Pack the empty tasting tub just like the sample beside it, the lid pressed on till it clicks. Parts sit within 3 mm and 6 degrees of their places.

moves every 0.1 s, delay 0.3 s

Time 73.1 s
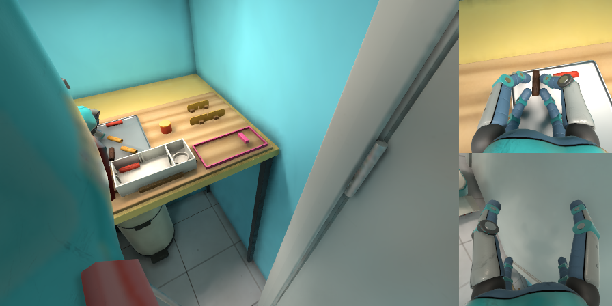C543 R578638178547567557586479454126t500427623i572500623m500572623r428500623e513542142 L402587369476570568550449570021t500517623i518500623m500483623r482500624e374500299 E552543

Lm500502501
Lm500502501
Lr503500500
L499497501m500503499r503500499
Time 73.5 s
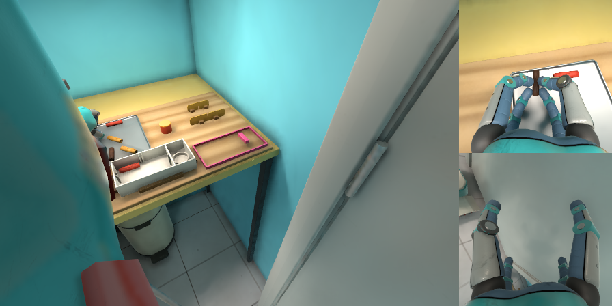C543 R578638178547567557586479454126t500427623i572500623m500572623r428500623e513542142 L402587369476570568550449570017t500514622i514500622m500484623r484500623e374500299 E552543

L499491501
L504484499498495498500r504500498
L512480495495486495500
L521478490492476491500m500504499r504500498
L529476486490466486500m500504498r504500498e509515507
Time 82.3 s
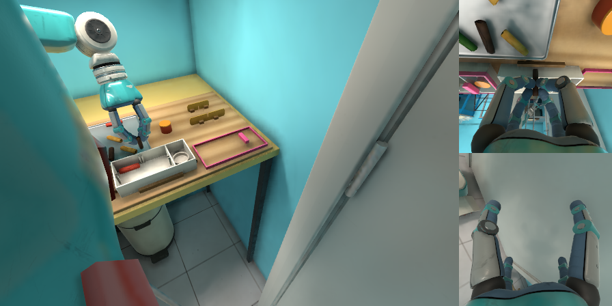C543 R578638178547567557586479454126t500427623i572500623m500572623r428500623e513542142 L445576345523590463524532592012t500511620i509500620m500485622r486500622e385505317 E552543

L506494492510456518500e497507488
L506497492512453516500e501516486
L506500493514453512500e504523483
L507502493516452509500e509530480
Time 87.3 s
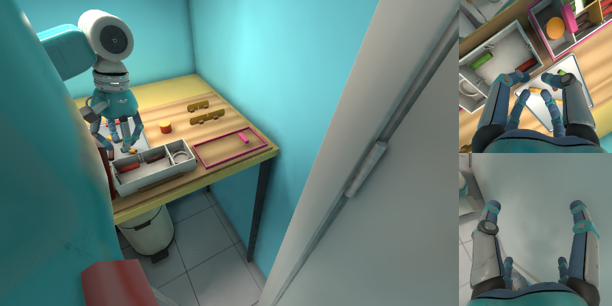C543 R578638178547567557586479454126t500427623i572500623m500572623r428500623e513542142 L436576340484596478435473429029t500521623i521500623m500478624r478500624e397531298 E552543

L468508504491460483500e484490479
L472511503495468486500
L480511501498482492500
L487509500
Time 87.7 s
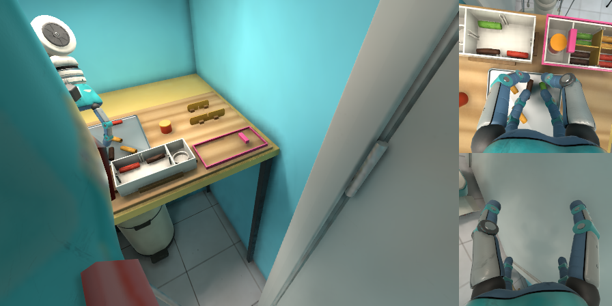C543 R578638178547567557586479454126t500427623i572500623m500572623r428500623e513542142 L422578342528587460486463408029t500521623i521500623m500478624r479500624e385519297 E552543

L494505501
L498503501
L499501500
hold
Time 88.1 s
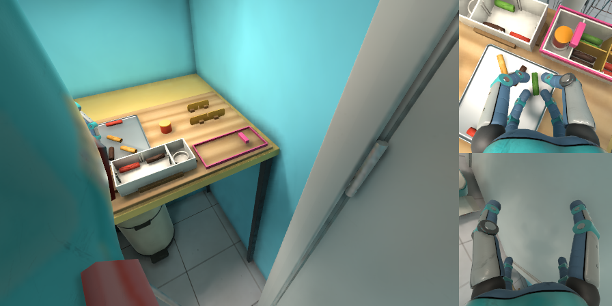C543 R578638178547567557586479454126t500427623i572500623m500572623r428500623e513542142 L415582342545582466503461408029t500521623i521500623m500478624r479500624e384520291 E552543

hold
hold
L500504500499496500500
L500509500499492500500
L500510500
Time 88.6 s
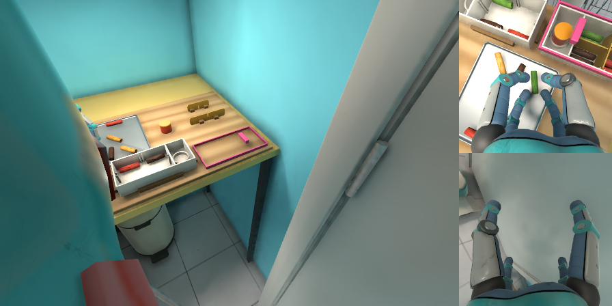C543 R578638178547567557586479454126t500427623i572500623m500572623r428500623e513542142 L414583342545583466503461408029t500521623i521500623m500478624r479500624e384520291 E552543

L500508500500498500500
hold
L501501501
Lt500495500i495500500m500505500r504500500
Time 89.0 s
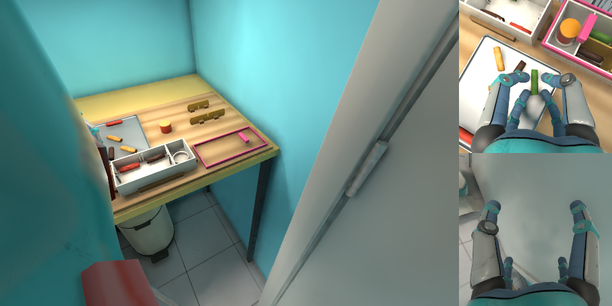C543 R578638178547567557586479454126t500427623i572500623m500572623r428500623e513542142 L414586342547582469509460409029t500521623i521500623m500478624r479500624e385521290 E552543

L500501500m500505500r505500500
Lt500494500i494500500m500505500r505500500
Lt500498498i497500498m500504498r503500498
Lt500497497i494500496m500507496r507500496
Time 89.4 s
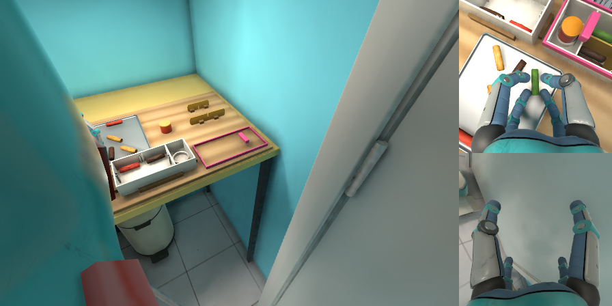C543 R578638178547567557586479454126t500427623i572500623m500572623r428500623e513542142 L414587343547583469510460409025t500519623i519500623m500481623r481500623e385522291 E552543

Lt500499500i499500500m500503500r502500500
Lr502500501
hold
Lm500503500
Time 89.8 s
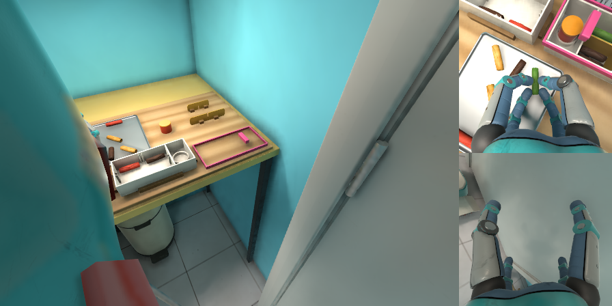C543 R578638178547567557586479454126t500427623i572500623m500572623r428500623e513542142 L414587343547582469510460409017t500514621i513500621m500484623r484500622e385522291 E552543

hold
Lm500504499r503500499
L501496500
L501491500m500504498
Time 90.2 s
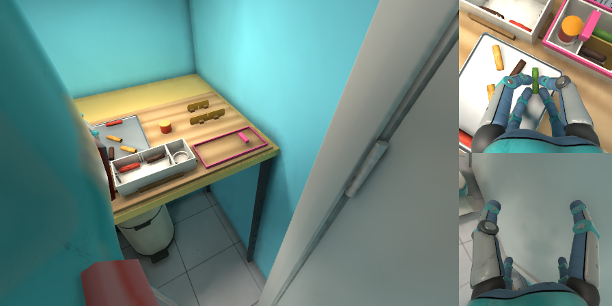C543 R578638178547567557586479454126t500427623i572500623m500572623r428500623e513542142 L414587343547582469510460409017t500514623i515500623m500484624r484500624e385522291 E552543

L504484499502506501500r504500499
L511479498505516503500
L519477496510529504500m500504498
L526476495514539505500r505500498
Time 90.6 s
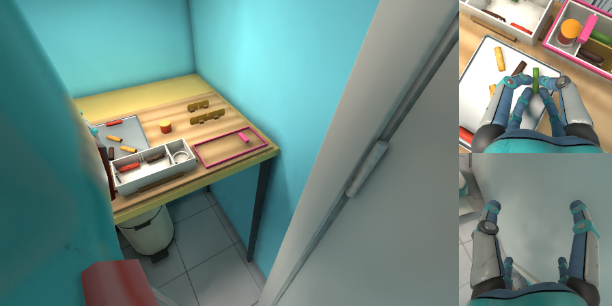C543 R578638178547567557586479454126t500427623i572500623m500572623r428500623e513542142 L414585342547583469509460409016t500514623i515500623m500484624r484500624e385521290 E552543

L530478493516544503500
L531482493517547501500m500504498r505500497
L531486493517547497500r505500497
L531489493516547494500r505500497
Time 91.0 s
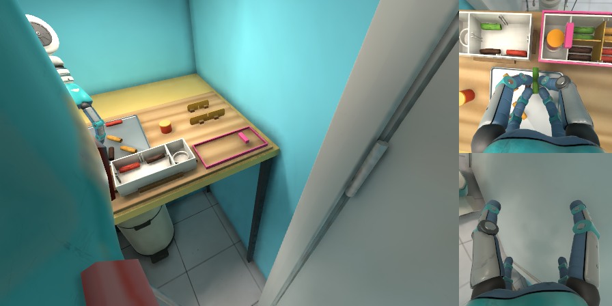C543 R578638178547567557586479454126t500427623i572500623m500572623r428500623e513542142 L423576341526590466468475409016t500514623i515500623m500485624r484500624e382517293 E552543

L530494493515547491500m500505498
L530497493514547488500r505500498
L530501493511546486500
L529505494508545485500m500505497e505502509
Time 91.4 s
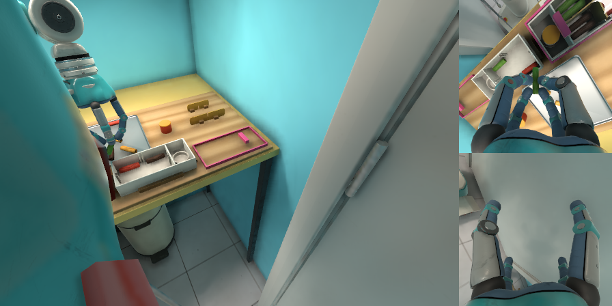C543 R578638178547567557586479454126t500427623i572500623m500572623r428500623e513542142 L435571338511597477414497448016t500514623i515500623m500485623r485500623e380512298 E552543

L527509495505540486500r506500498
L526512496503532488500
L521513497501521492500m500505498
L514512497500509496500
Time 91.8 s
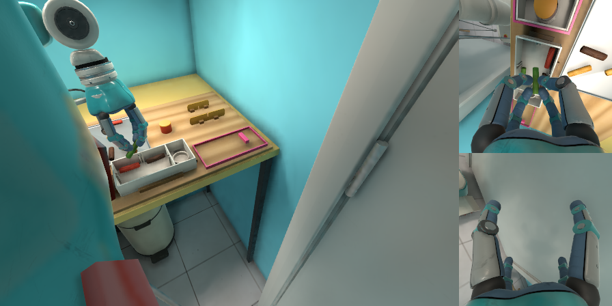C543 R578638178547567557586479454126t500427623i572500623m500572623r428500623e513542142 L448572336518597481403521513016t500514623i515500623m500485623r485500623e381511302 E552543

L508510498m500506498
L504506499
L501502500
hold
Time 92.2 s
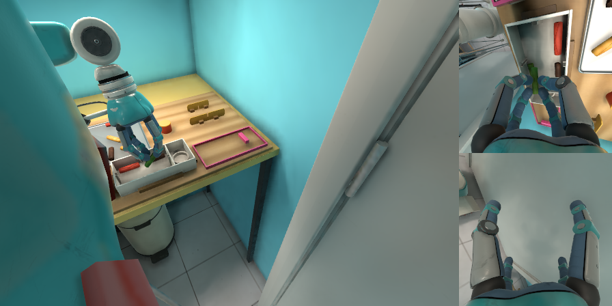C543 R578638178547567557586479454126t500427623i572500623m500572623r428500623e513542142 L456578334522595477412530538016t500514623i515500623m500485623r485500623e385514306 E552543

hold
L500500500m500506498
L500504499502501500500r506500497
L500508498503502500500
L499509498502502501500
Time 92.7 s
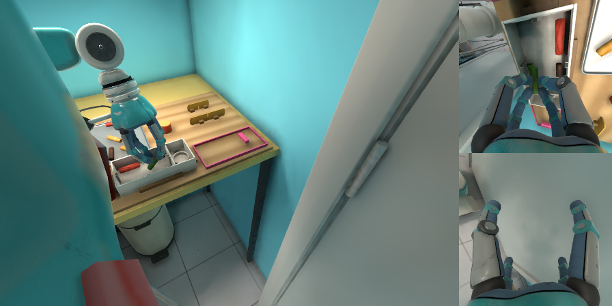C543 R578638178547567557586479454126t500427623i572500623m500572623r428500623e513542142 L457579334523595477412530538016t500514623i515500623m500485623r485500623e386515306 E552543

L499507499
L500503500m500507497
Lt500505500i504500500m500502498r501500498
Lt500507500i506500500m500499498r498500498
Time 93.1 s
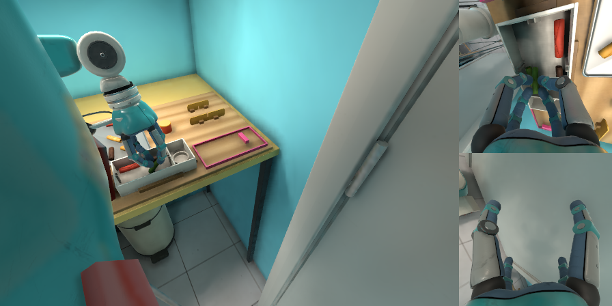C543 R578638178547567557586479454126t500427623i572500623m500572623r428500623e513542142 L456582334522595480413528540016t500514623i515500623m500485623r485500623e386516306 E552543

Li506500500m500498498r497500498
Lm500497498r496500499
Lm500497499
Lm500497500r497500500
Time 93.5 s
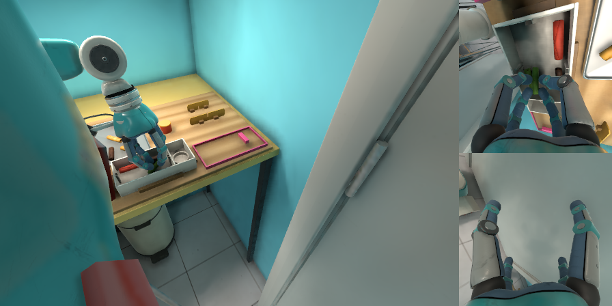C543 R578638178547567557586479454126t500427623i572500623m500572623r428500623e513542142 L456583334521596480413528541020t500518623i517500623m500484623r484500622e386517306 E552543

Lm500497501r498500501
Lm500498502r498500502
hold
Lr500500501
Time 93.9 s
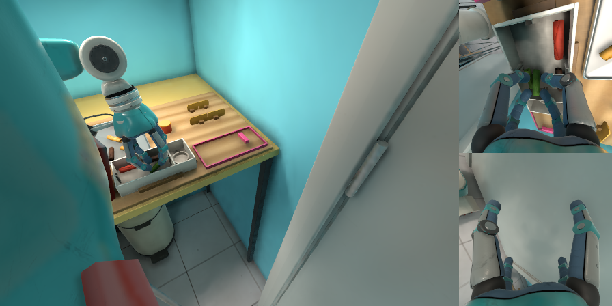C543 R578638178547567557586479454126t500427623i572500623m500572623r428500623e513542142 L456583334521596480413528540027t500521623i521500623m500481621r480500621e386517306 E552543

hold
hold
L500497500
L500494500501500500500t500504500i504500500m500496500r496500500
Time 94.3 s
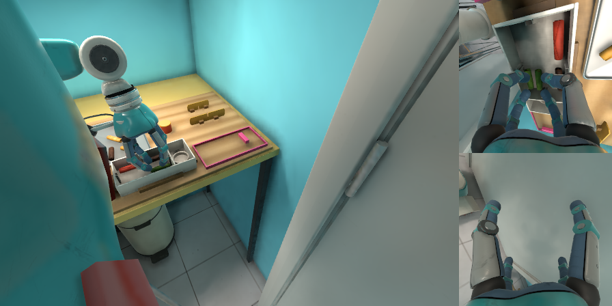C543 R578638178547567557586479454126t500427623i572500623m500572623r428500623e513542142 L456583334521596480413528540029t500521623i521500623m500479623r479500623e386517306 E552543

L501493500504502499500t500513500i513500500m500487500r487500500
L502494500507505499500t500518500i518500500m500482500r482500500
L503494500511508499500
L503494501515510498500
L503495501517512496500
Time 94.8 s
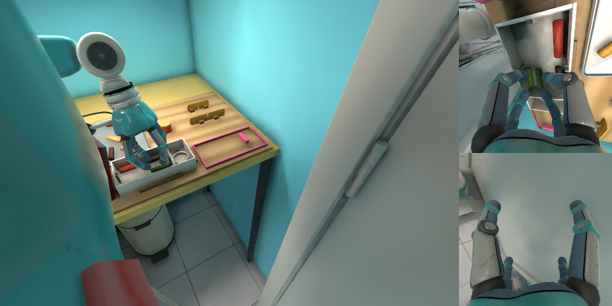C543 R578638178547567557586479454126t500427623i572500623m500572623r428500623e513542142 L457582334522596482414527542037t500526623i525500623m500475623r475500623e386516305 E552543

L503495500517513496500e492497485
L503496500516513495500
L503496501516513494500
L503497502516513493500
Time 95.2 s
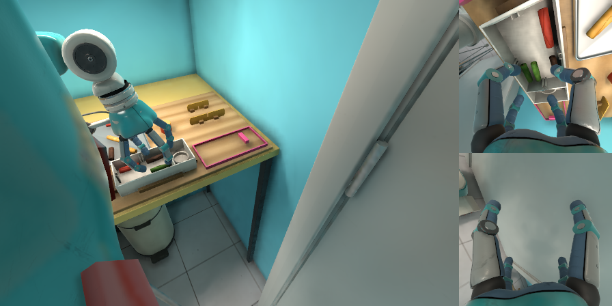C543 R578638178547567557586479454126t500427623i572500623m500572623r428500623e513542142 L458580335523597498422520559065t500540623i539500623m500461623r461500623e383514303 E552543

L503497501516514493500
L503498501515513493500
L502499501513512493500
L502499501508508495500
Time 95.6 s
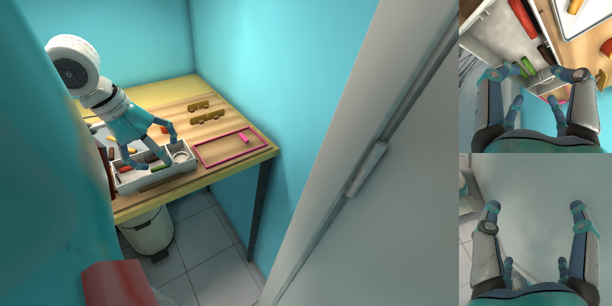C543 R578638178547567557586479454126t500427623i572500623m500572623r428500623e513542142 L460578336533593516436510576066t500540623i540500623m500460623r460500623e379512296 E552543

L501499501
L501500501
L501500501500500500500
hold
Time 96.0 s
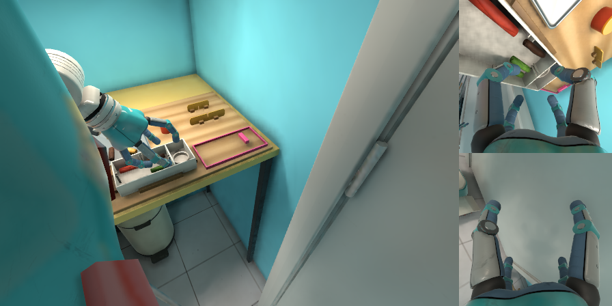C543 R578638178547567557586479454126t500427623i572500623m500572623r428500623e513542142 L461578336545586525451500587066t500540623i540500623m500460623r460500623e376508292 E552543

hold
hold
L501503500
L502507500
L502506500
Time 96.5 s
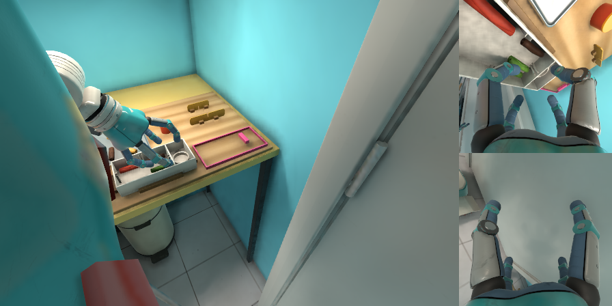C543 R578638178547567557586479454126t500427623i572500623m500572623r428500623e513542142 L461578337545585525451500587066t500540623i540500623m500460623r460500623e376509293 E552543

L500504500
hold
hold
L499500499
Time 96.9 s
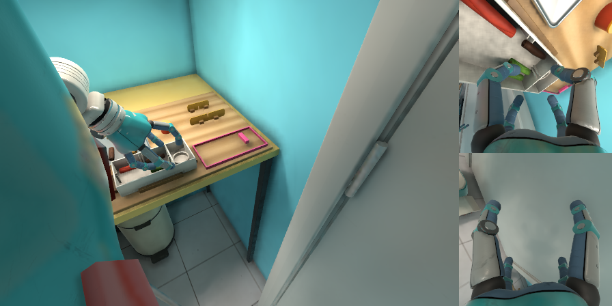C543 R578638178547567557586479454126t500427623i572500623m500572623r428500623e513542142 L462581337545585525451500587066t500540623i539500623m500460623r460500623e377510292 E552543

L498499498i503500501
L497499497
L498499497i504500501
L501500498
